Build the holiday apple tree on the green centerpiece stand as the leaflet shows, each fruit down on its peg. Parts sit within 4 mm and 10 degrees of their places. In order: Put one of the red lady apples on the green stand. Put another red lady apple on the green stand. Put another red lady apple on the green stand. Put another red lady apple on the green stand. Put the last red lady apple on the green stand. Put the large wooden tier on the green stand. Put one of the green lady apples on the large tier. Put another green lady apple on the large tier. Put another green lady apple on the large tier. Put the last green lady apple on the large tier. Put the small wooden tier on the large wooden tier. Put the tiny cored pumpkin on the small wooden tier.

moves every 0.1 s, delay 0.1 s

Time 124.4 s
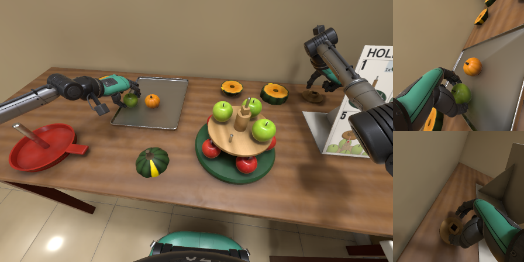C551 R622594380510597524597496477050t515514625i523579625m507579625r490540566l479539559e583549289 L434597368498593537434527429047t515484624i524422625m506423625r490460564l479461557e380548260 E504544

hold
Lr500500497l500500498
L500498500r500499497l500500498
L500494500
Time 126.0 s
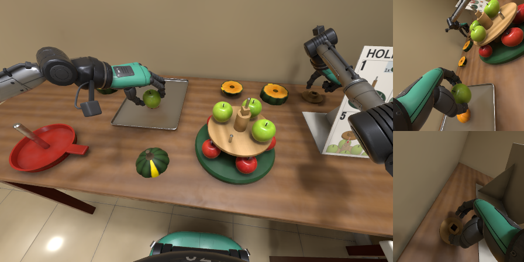C551 R622595380510597524597496477050t515514625i523579625m507579625r490540566l479539559e583549289 L467574341512593536412526461047t515485624i523423625m506423625r490457556l478458551e378542258 E504544

L541483466499515499500
L541484466499514499500
L542485466500514500500
L543487467500515500500
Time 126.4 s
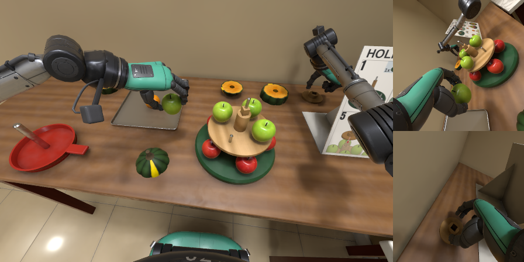C551 R622595380510597524597495477050t515514625i523579625m507579625r490540566l479539559e583549289 L485567327519593532406526480047t515485624i523423625m506423625r490457556l478458551e382544264 E504544

L544489469500515500500e522506530
L546493471499515500500
L546495473500514499500
L542497477500513499500
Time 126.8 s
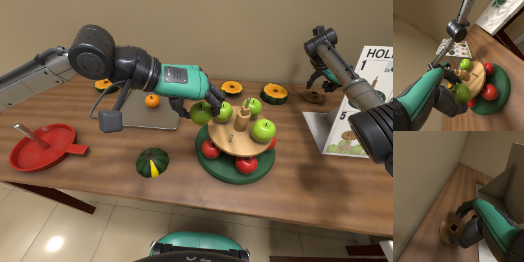C551 R622595380510597524597495477050t515514625i523579625m507579625r490540566l479539559e583549289 L504563314525593527403526502047t515485624i523423625m506423625r490457556l478458551e391547277 E504544

L535499480500511500500
L526500486500508500500
L516500492500505499500
L508500496
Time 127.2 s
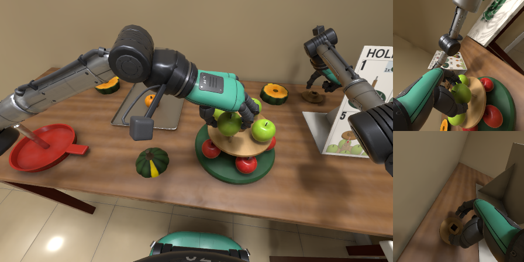C551 R622595380510597524597496477050t515514625i523579625m507579625r490540566l479539559e582549289 L518563306529593523405526516047t515485624i523423625m506423625r490457556l478458551e403550287 E504544

hold
hold
L499499500
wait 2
L500500500
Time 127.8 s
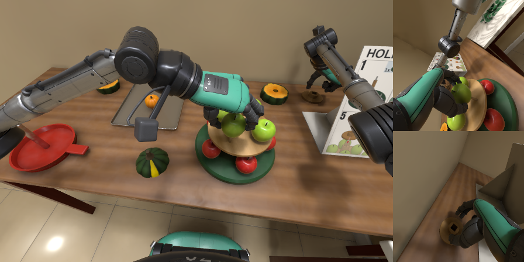C551 R622595380510597524597496477050t515514625i523579625m507579625r490540566l479539559e583549289 L520563306530593523405527516047t515485624i523423625m506423625r490457556l478458551e404551288 E504544

L501502500
L502503500
L502504500
L501504501
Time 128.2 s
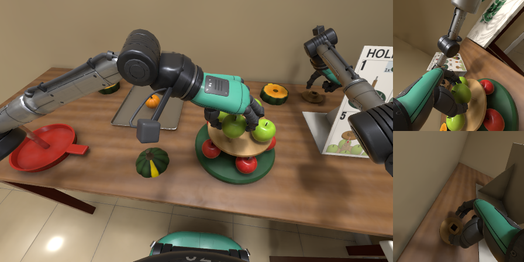C551 R622595380510597524597496477050t515514625i523579625m507579625r490540566l479539559e583549289 L520564306530593523405527517047t515485624i523423625m506423625r490457556l478458551e405551288 E504544

L501504500
L500505500
L500505500
L500505500
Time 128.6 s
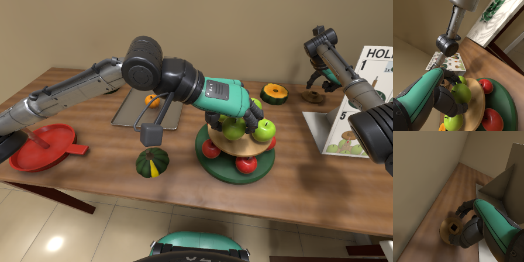C551 R622595380510597524597496477050t515514625i523579625m507579625r490540566l479539559e583549289 L520566306530593523405527516047t515485624i523423625m506423625r490457556l478458551e405552288 E504544

L500504499
L500505499
L500505500
L500505500
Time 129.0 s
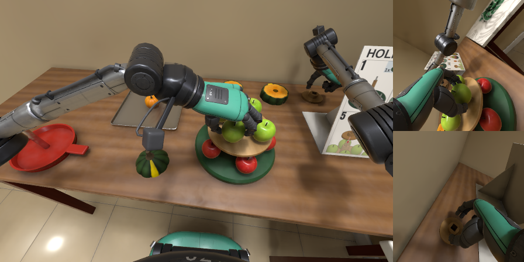C551 R622595380510597524597496477050t515514625i523579625m507579625r490540566l479539559e583549289 L520568306530593523405527516047t515485624i523423625m506423625r490457556l478458551e405553288 E504544

L499505500
L499505499
L500504499
L501504500
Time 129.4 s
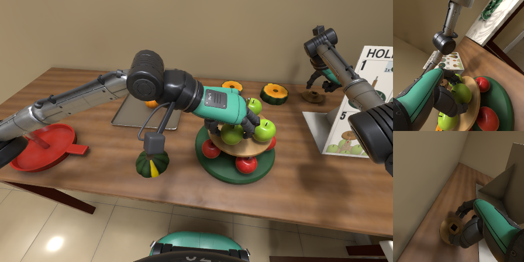C551 R622595380510597524597496477050t515514625i523579625m507579625r490540566l479539559e583549289 L520571306530593523405527516047t515485624i523423625m506423625r490457556l478458551e404554287 E504544

L500504500
L500504500
L500504500
L500503499
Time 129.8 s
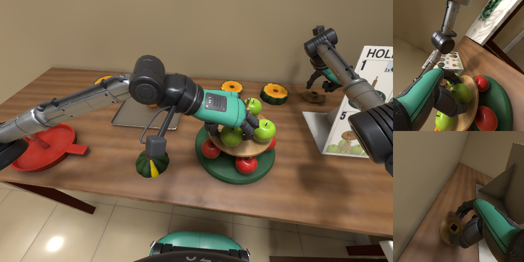C551 R622595380510597524597496477050t515514625i523579625m507579625r490540566l479539559e583549289 L520573306530593523405527517047t515485624i523423625m506423625r490457556l478458551e404555286 E504544

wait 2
L500501500
hold
R500501499 Lt501492499i500503500m500504500
R501505499 L500499500t499500500i500501500m500501500
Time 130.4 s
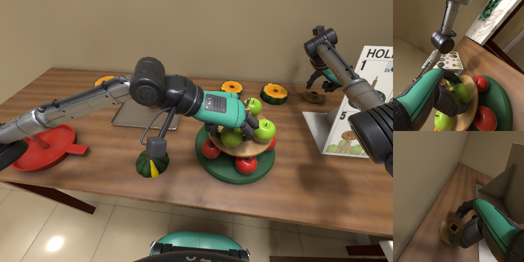C551 R622595380510597524597496477050t515514625i523579625m507579625r490540566l479539559e583549289 L520573306530593523405527517047t514485624i523423625m506423625r490457556l478458551e404556286 E504544

R502510499 Lt500501500i500499500m500499500
R501515498 L500499500t500502500i500498500m500498500
R500516498t500505500i500495500m500495500 Lt500502500i500498500m500498500
R501513499 L500498500t500502500i500497500m500497500
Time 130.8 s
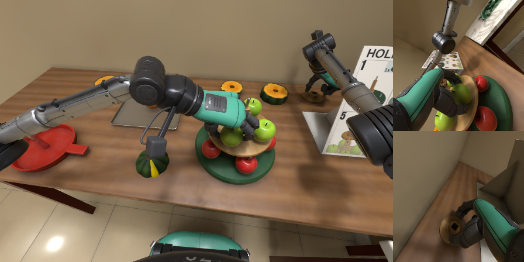C551 R622599380510597524597496477050t515514625i523579625m507579625r490540566l479539559e582551289 L520573306530593523405527516051t514487624i524421625m506421625r490457556l478458551e404555286 E504544

R500507500t500505500i500495500m500495500 L500495500t500506500i500494500m500494500r500500503l500502502
R500503500t500505500i500495500m500495500 L499491500t501505500r500501504l501503503
Ri500495500m500495500 L498488502499498500500i500496500m500496500r500503504l501502505
Rt500505500i500495500m500495500 L495485506498494499500t501507500i500493500m500493500r500501505
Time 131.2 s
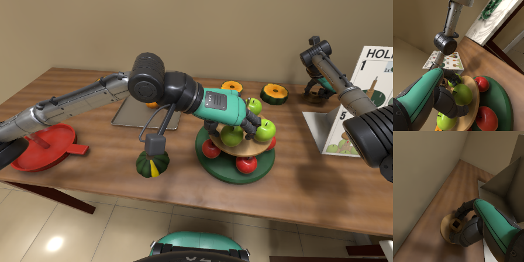C551 R623602380510597524597496477040t515518625i523573626m507573625r490540566l479539559e582552289 L520571306530593523405527517061t514492625i524416625m506416625r490458559l478460553e404555287 E504544

Rt499506500i500495500m499495500 L490484510498490498500t500506500m500493500r500501505l500500503e489489496
Ri500495500m499495500 L485484514497485498500r500500504
Rt499507500i500494500m500495500 L482487518495481497500l500500502
Rt500502499i500499500m500495500 L479491521495479496500
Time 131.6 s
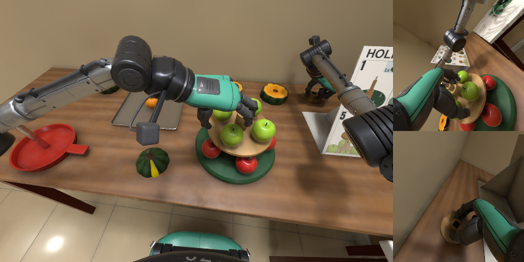C551 R623602380510597524597496477031t515522625i523567626m506568625r490540566l479539559e582552289 L516564310529593524404529502074t515498625i524409625m506408625r490460565l478461557e401551285 E504544

Rt500506498i500497499m500498499 L477496522495478496500r500500501l501500502
Rt500513497i499494498m500496498r500500498l500500498 L476498523495477496500
Rt501520495i499492497m499494497r500500497 L476501523495476496500l500500501
Rt501521495i499491497m499492497r500500497l501500497 L477504523495477496500
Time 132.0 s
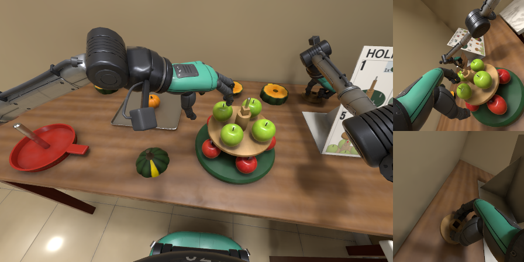C551 R623602380510597524597495477029t516522624i524566626m507566625r490540565l479539559e582552289 L506562319526593526411534468075t515498624i524409625m506408625r490460566l479461559e394549279 E504544

Rr500500497 L477506523495477495500
Rr500500497l501501498 L477508522495477495500
Rr500500497l501500498 L477509522495477495500
Rr500500497l500500498 L478510522496476496500
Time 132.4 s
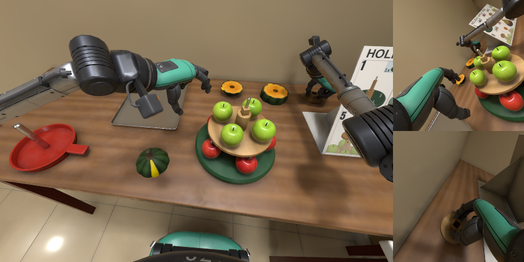C551 R623602380510597524597496477027t516524624i524566625m506566625r490540561l479540556e582552289 L496564329524593527431536438075t515498624i524409625m506408625r490460566l478461560e389550274 E504544

L478512521496476496500
Ri498490498r500501497l500500498 L479513521496477495500
L479514521496477495500
L479514521496477495500e502505500
